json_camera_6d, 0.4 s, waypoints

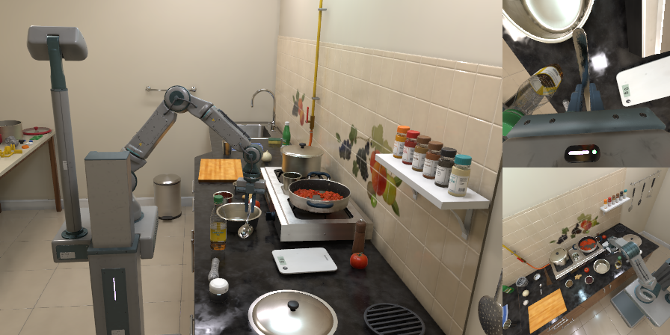R -6 165 1713, -6 97 24, 99 9 -10, 12. Base. Camera 861, 3 -95 -31
{"arm": {"position": [-0.006, 0.165, 1.713], "rotation": [0.119, -0.227, 0.967, 0.991, 0.087, -0.102], "gripper": 0.012}, "base": [0.000, 0.000, 0.000]}

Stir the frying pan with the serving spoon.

{"arm": {"position": [0.017, 0.046, 1.755], "rotation": [0.471, -0.441, 0.764, 0.877, 0.141, -0.459], "gripper": 0.000}, "base": [0.000, 0.000, 0.000]}
